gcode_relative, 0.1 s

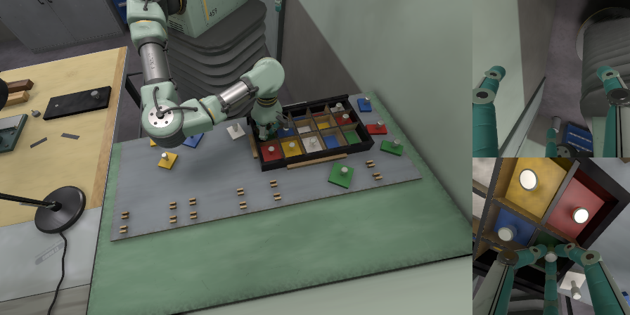R 412 -170 64, -1 0 -100, -62 -78 1, 15, tips 0 -16 146, 13 7 146, -13 7 146. L 264 158 353, -12 39 -92, 4 -92 -39, 142, tips 0 82 147, 71 -41 147, -71 -41 147. Base. Camera 690 -552 679, -41 33 -85, 75 65 -11

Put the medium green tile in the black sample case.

T1 G91 G1 X0.0 Y0.0 Z0.0 A0.0 B0.0 C0.0 S16.4
T1 M100 (thumb) 0.0 -9.6 3.5
T1 M100 (index) 11.2 7.1 5.5
T1 M100 (middle) -10.7 6.5 5.1
